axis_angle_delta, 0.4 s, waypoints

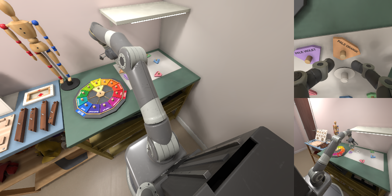R 737 -79 64, -6 -34 -94, 98 -20 0, 34, tips 0 -30 176, 30 122 159, 0 27 177, -30 124 157. Base. Camera 4 118 556, 52 -32 -79, -52 -85 0

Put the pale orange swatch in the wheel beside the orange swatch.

position: 0.0 0.1 -1.6; rotation: 0.57 0.33 0.76 0.1; gripper: 2.6; thumb: 0.0 0.5 0.0; index: 0.0 0.3 -0.3; middle: 0.0 -0.4 0.0; ring: 0.0 0.0 0.0
base: 0.0 0.0 0.0
